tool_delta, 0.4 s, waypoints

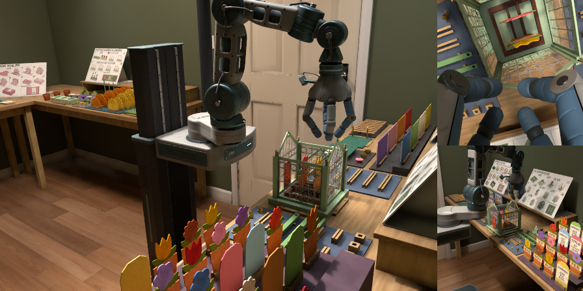R 292 310 983, 1 100 1, 98 -1 -18, 32, tips 0 -25 157, 25 0 157, 0 26 157, -25 0 157. Base. Camera 552, -1 32 95, 100 4 0

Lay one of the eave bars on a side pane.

R436446561497500570501t500500500i500500500m500500500r500500500 B500500500
